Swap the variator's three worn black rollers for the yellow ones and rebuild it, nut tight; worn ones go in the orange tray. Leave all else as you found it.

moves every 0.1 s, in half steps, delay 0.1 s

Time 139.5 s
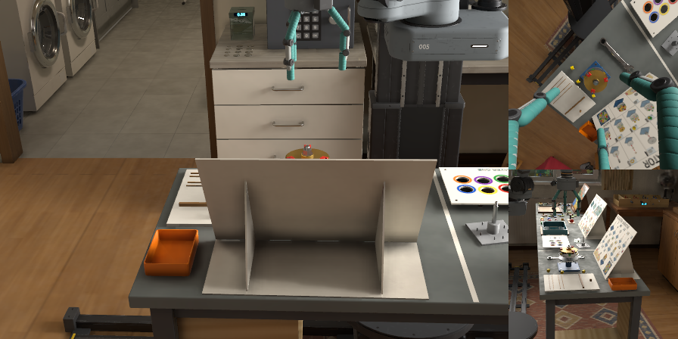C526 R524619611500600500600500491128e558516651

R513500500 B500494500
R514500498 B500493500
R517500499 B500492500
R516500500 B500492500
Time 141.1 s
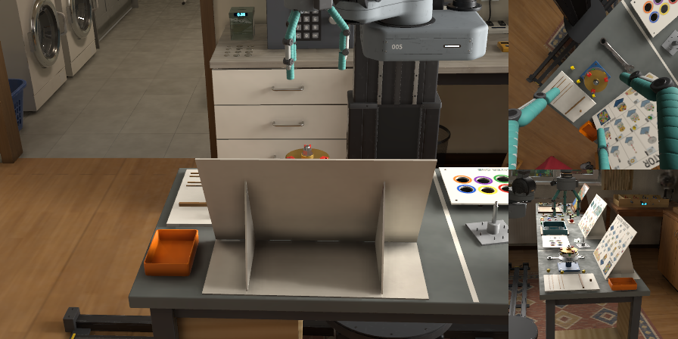C526 R524618611500600500600500491128e551515654

R526500499 B500488500
R527500501 B500487500
R527500498 B500487500
R526500497 B500486500
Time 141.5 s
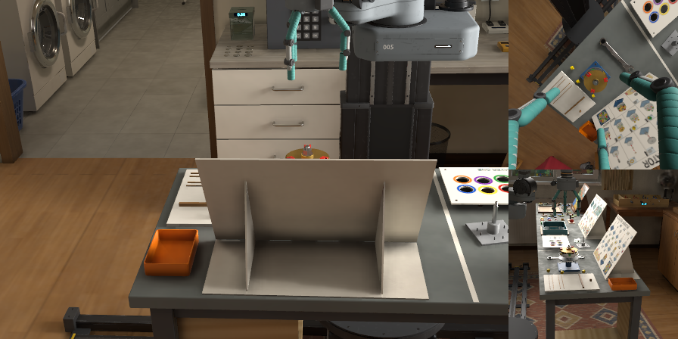C526 R525619611500600500600500491128e548514656

R527500498 B500486500
R528500500 B500486500
R529500497 B500486499
R530500495 B500486500
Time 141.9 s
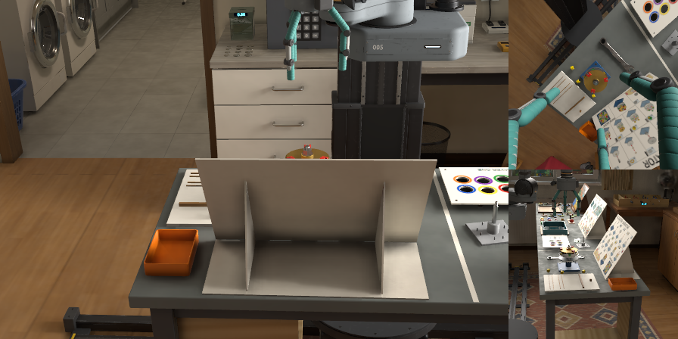C526 R524618611500600500600500490128e545514657

R529500497 B500485500
R530500498 B500485500
R530500498 B500484500
R531500497 B500484500
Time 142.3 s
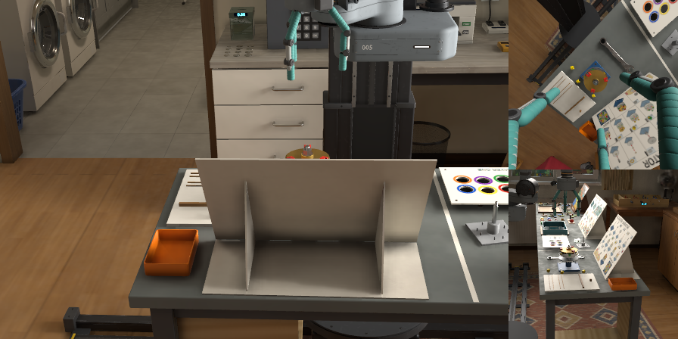C526 R525618611500600500600500491128e542514658

R531500497 B501484500
R531500497 B501485500
R531502497 B499484500
R533500499e504500505 B500484500
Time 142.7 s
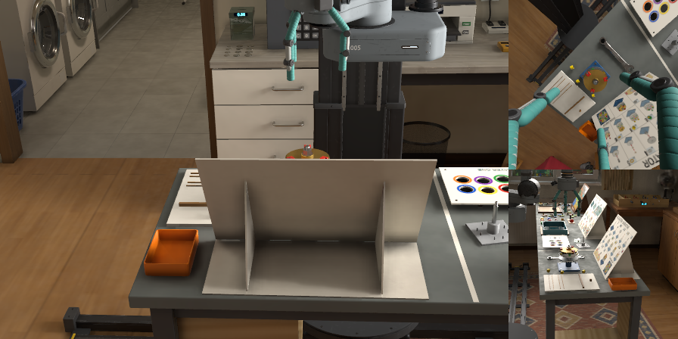C526 R525619611500600500600500491128e537514660

R533500499 B501483500
R532502494 B500483500
R534500497 B500483500
R536498499 B500484500
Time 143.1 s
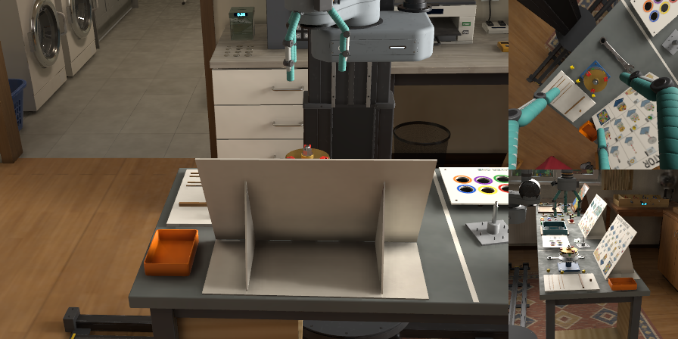C526 R524619611500600500600500491128e531514661

R536500499 B500484500
R534500497 B500483500
R533500496 B500482500
R531500497 B500482500
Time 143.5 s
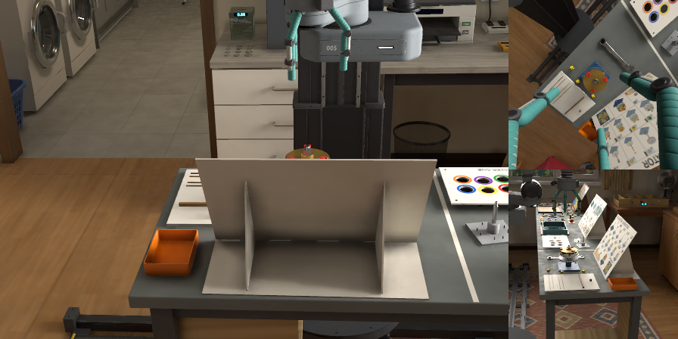C526 R525619611500600500600500491128e526514661

R534500497 B500483499
R537500497 B500483499
R537500497 B501482500
R534500497 B501482501
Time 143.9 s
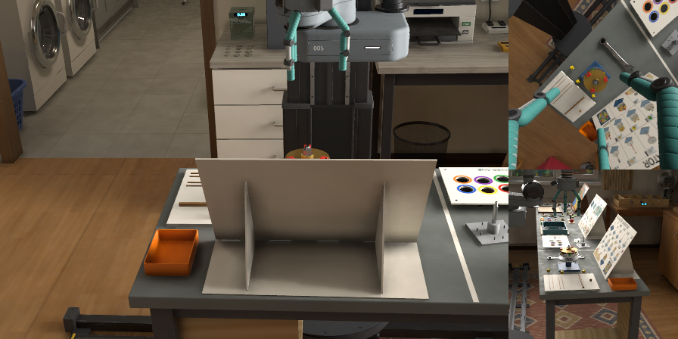C526 R525618611499600500600501490128e521514661

R533502496 B500482500
R536500499 B500483500
R537500497 B500483500
R536500496 B500482500
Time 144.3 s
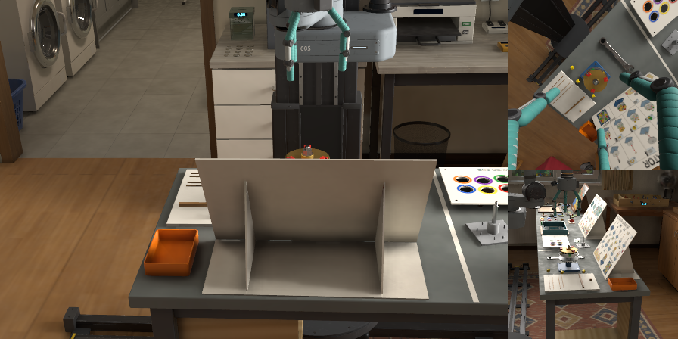C526 R525619611500600500600500491128e516514660

R534500497 B500482500
R534500497 B500482500
R534500497 B500483500
R536500496 B500483500
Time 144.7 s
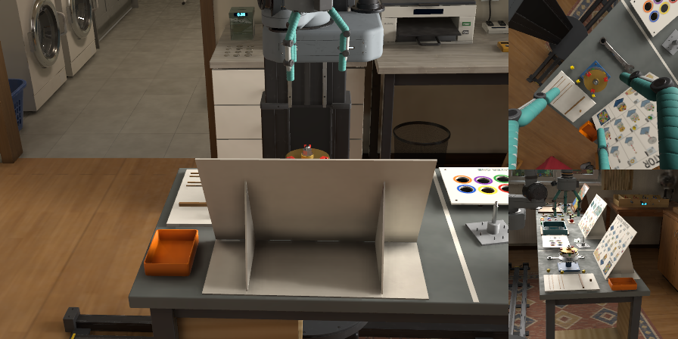C526 R524619611500600500600500490128e511514659

R536500496 B500483500
R534500497 B500482500
R533500499 B501482500
R533500499 B501483500
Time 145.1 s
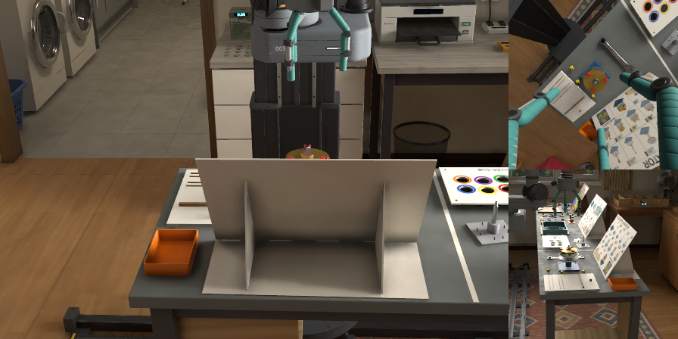C526 R524619611499600500600501490128e506514658

R536500496 B500483499
R537500497 B500483499
R533500499 B500483500
R531500497 B500483500
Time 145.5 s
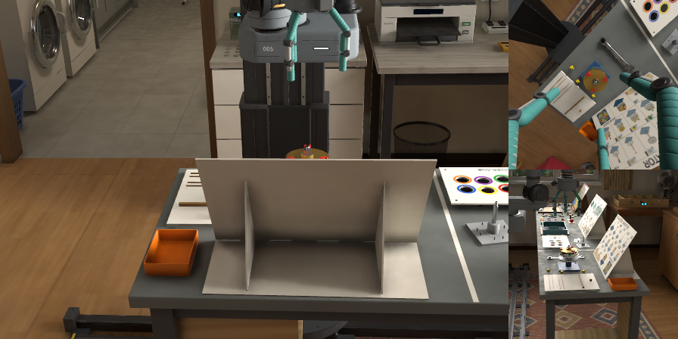C526 R524619611499600500600501490128e502514656

R533500496 B500483500
R534500497 B500484500
R534500497 B500484500
R531498497 B500484500
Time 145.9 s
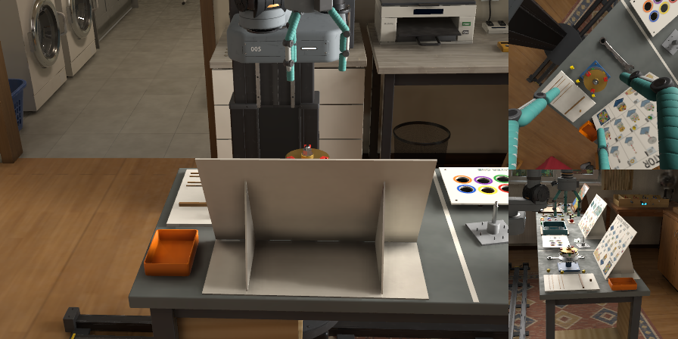C526 R524619611499600500600501490128e500514654

R531498497 B500484500
R530500498 B500484500
R533502499 B501484500
R531500497 B501485500
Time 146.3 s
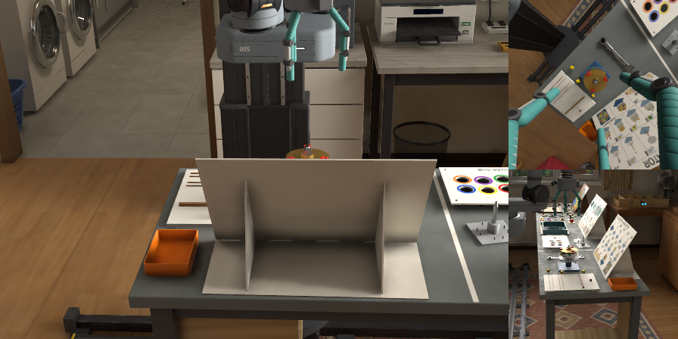C526 R524619611500600500600501490128e496514652

R530500495 B500485500
R530500498 B500485500
R528500500 B500485500
R527500498 B500486500
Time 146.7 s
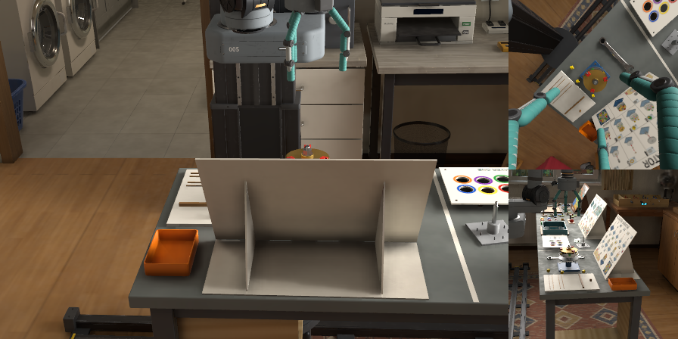C526 R524619611499600500600501490128e494514651

R529500497 B500486500
R529500497 B500486500
R527500498 B500486500
R524500498 B500487500
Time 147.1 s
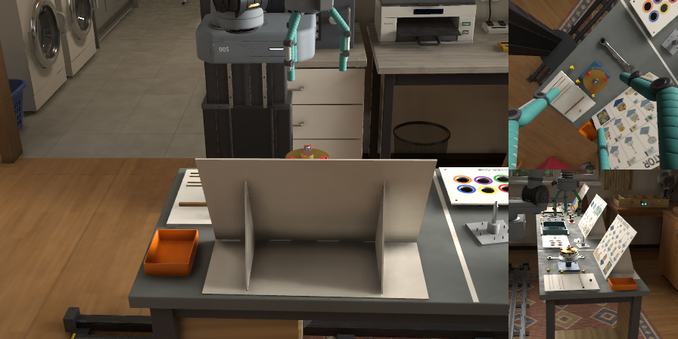C526 R524619611499600500600501490128e492514649

R526500499 B500487500
R527500498 B500487500
R526498497 B500487500
R524500498 B500488500
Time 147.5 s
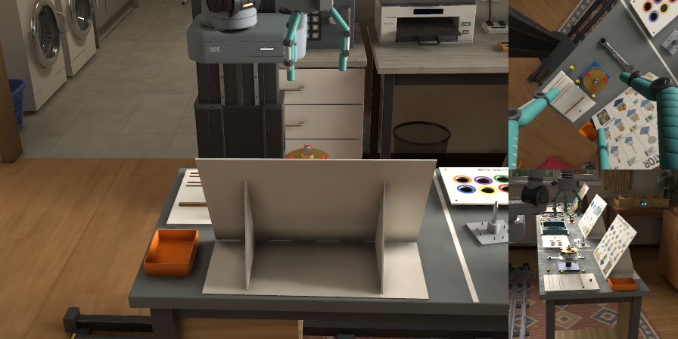C526 R524619611499600500600501490128e490515648

R523500499 B501488500
R521500498 B501489500
R523500496 B500489500
R523500499 B499489500
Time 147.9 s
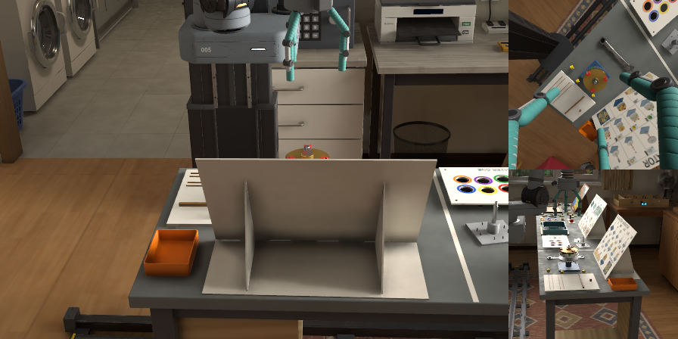C526 R524619610500600500600500490128e488515647

R521500500 B500490500
R518500500 B501490500
R519500495 B500490500
R519500497 B500491500
